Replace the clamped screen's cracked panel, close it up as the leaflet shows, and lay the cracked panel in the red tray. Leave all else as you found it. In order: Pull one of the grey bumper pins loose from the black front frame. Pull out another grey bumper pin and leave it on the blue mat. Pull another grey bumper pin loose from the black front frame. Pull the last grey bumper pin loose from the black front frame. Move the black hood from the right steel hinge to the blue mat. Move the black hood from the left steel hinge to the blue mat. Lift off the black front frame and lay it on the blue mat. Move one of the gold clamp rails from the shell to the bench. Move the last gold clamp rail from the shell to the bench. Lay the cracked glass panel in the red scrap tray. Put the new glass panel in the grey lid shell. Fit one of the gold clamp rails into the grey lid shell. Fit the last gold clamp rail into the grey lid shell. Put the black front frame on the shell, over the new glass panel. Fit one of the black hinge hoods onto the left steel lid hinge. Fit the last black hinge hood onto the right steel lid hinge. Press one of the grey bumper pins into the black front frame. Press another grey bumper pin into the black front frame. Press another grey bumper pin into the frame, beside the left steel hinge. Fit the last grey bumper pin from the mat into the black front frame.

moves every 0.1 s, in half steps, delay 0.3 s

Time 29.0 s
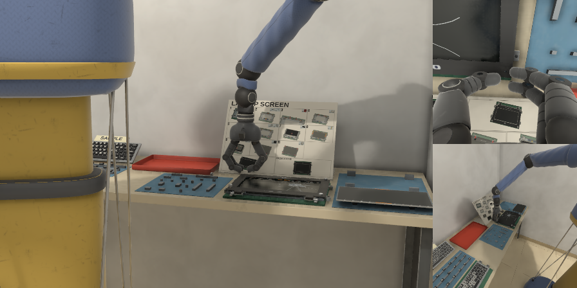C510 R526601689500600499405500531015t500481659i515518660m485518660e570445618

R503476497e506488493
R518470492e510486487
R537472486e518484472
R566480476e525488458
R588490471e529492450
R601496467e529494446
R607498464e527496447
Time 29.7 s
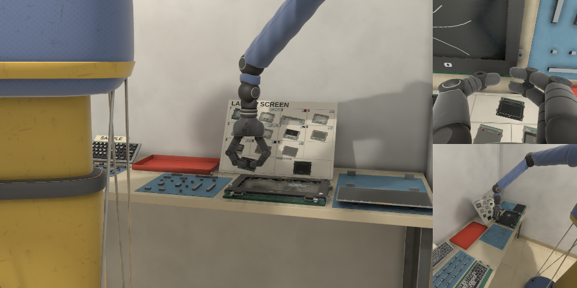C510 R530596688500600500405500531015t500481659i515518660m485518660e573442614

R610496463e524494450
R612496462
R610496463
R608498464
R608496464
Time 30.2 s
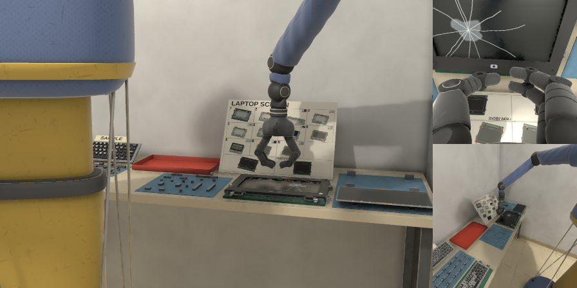C510 R557595680499600499405500531015t500481659i515518660m485518660e581440599

R599496468
R582502473
R560508478
R531514486
R511514495
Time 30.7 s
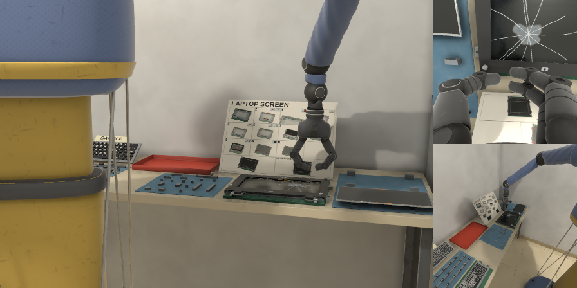C510 R585596671499600499405499530015t500481659i515518660m485518660e586439587

R499510498
hold
R498496496
hold
hold
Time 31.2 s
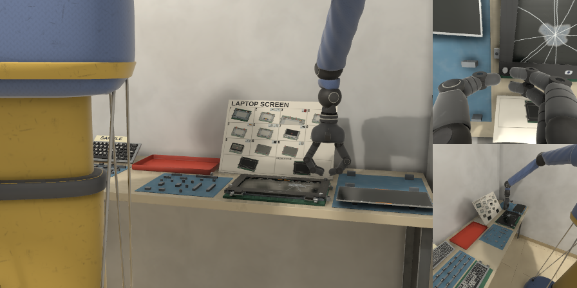C510 R594599668500600499405500531015t500481659i515518660m485518660e586440586

hold
R497496499
R496496500
hold
hold
R499496498
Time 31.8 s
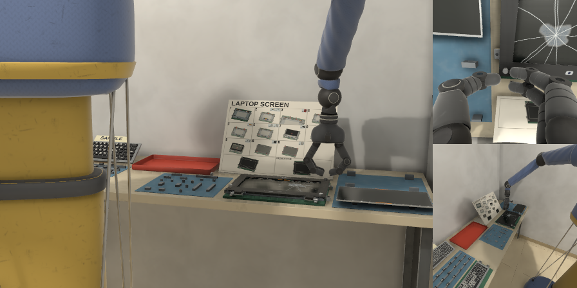C510 R594599668500600499405500531015t500481659i515518660m485518660e586440586

Re495500513
hold
hold
R499502498
R498510496
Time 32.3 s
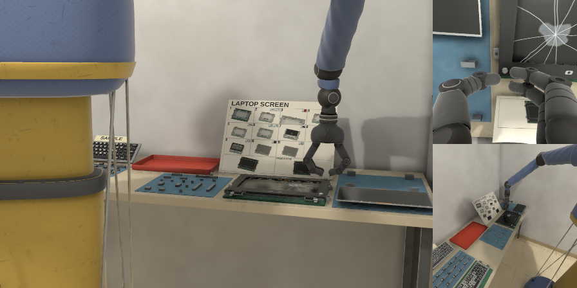C510 R594599668500600499405500531015t500481659i515518660m485518660e586440587

R498514496
R497514499
R497510499
R497504497
R498502496
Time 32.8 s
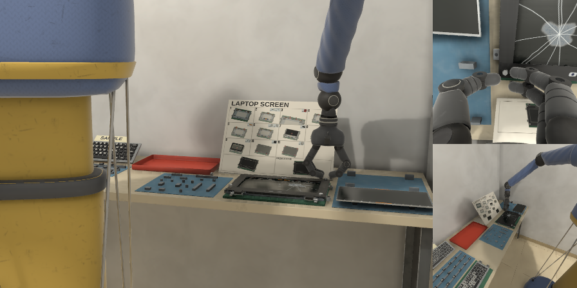C510 R594602668500600499405500531015t500481659i515518660m485518660e585440588

R497502497
R497502499
hold
Rt500499501
Ri500501501
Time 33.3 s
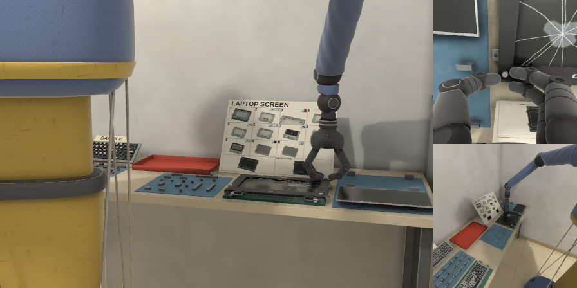C510 R594604668500600499405500531014t500481658i515518659m485518660e585441589

Rt500504501i500497501m500496500
Ri500496501m500495500
Rt500504501i500496501m500495500
Rt500503501i500496501m500495500
Rt500503501i500496501m500495500
Rt500503501i500500501m500495500
Rt500501499i500498499m500498499
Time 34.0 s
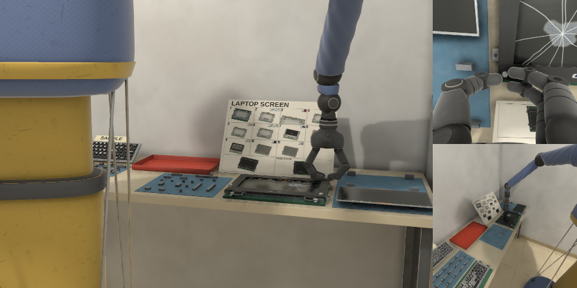C510 R594604668500600499405500531007t500485658i515514660m485514660e585441589

Rt500506495i500493496m500495496
Rt500511492i500489494m500492494
Rt500513491i500488493m500492494
R498500496t500513492i500487494m500493497
R498494496t500510495i500489496m500498500
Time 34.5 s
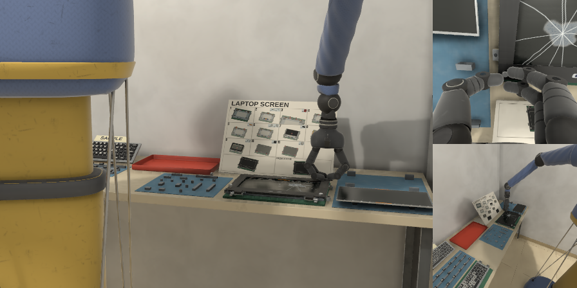C510 R594604668500600499405500531002t500486658i515513660m485508659e585441590

R498490496t500507496i500491497m500500501
R498488496t500505497i500492497m500502501
R500486496t500503499i500494498m500503502
R500486496t500500499i500496499m500505503
R499486498
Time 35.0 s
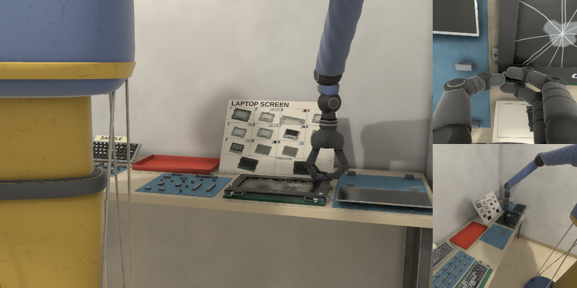C510 R594604668500600499405500531000t500489657i515512660m485502656e585441589

R499488498i500496498
hold
hold
Rt500502499
hold
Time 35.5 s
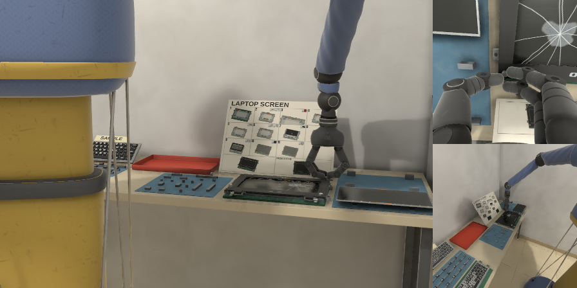C510 R594602668500600499405500531000t500487658i515512660m485507659e585441588

hold
hold
hold
Ri500498500
Rt500501500i500499500
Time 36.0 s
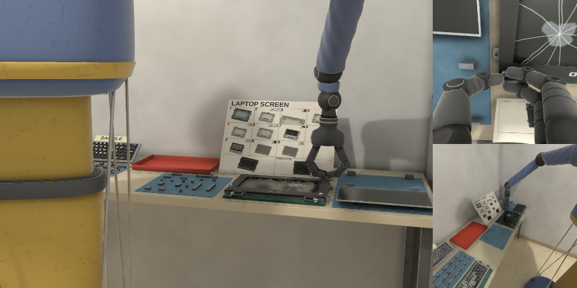C510 R594602668500600499405500531000t500487658i515511660m485507659e585440588

Rt500499500i500501500m500501500
Rt500498500i500502500m500503500
Rt500496500i500503500m500504500
Rt500495500i500505500m500505500
Ri500505500m500508501
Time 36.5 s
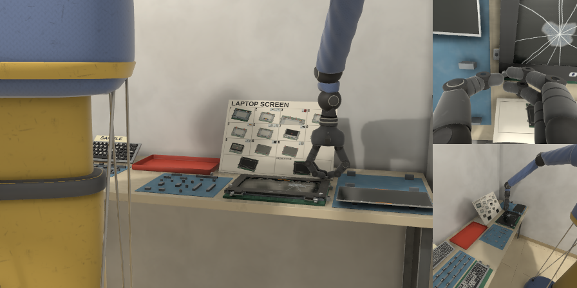C510 R594602668500600499405500531001t500486659i515512660m485507659e585441588

Ri500503500
hold
Rm500502500
Rm500501500
hold
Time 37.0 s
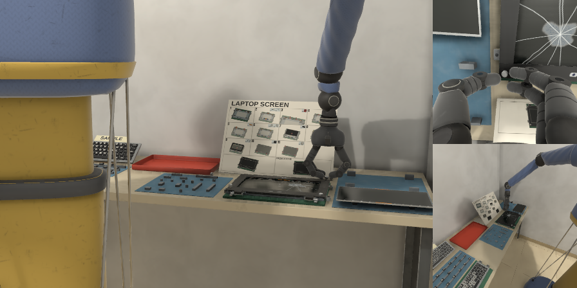C510 R594602668500600499405500531013t500481659i515517660m485516660e585441588

hold
R498488496
R498478495
R495470485500504500500
R491470469500510500500
R484476448500516500500
R478482429500522500500
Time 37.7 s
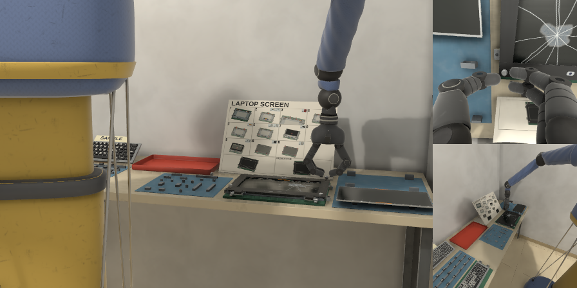C510 R594599668500600499405500531015t500481659i515518660m485518660e586440587

R473490414500528500500
R469494400500532500500
R467496394501532502500
R469496398501532502500
R470498402499530503500e506490430
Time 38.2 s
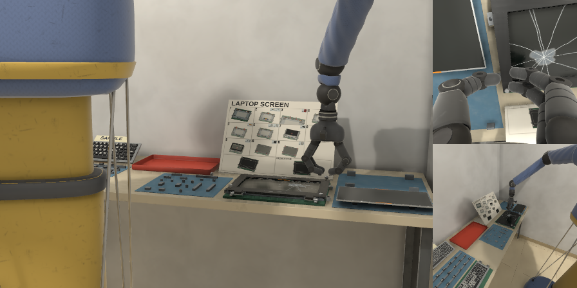C510 R589595651500600499412501548015t500481659i515518660m485518660e590437571

R472498412498528501500e503496437
R477504432500522500500
R483510451500516500500
R492516473
R496516491
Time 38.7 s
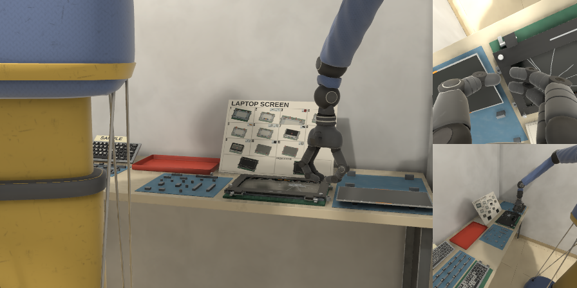C510 R581595626500600500429501570015t500481659i515518660m485518660e593434550

hold
R498500496
R498496496500502500500
hold
hold
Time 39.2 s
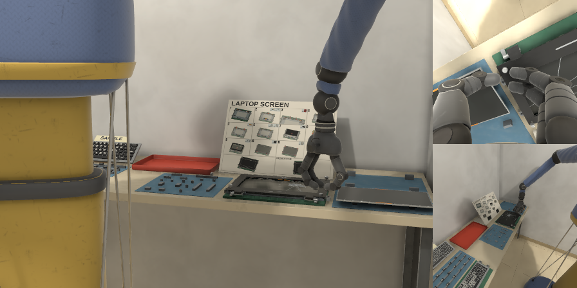C510 R580599622500600499432500573015t500481659i515518660m485518660e593433548

R498504496
R498512496
R497516499
R498514501
R497510499
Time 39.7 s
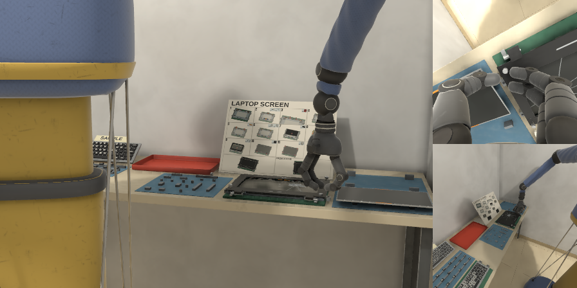C510 R580600621500600499433501574015t500481659i515518660m485518660e593433549

R497504499
R497502497
R498502496
R498502496
Rm500501501
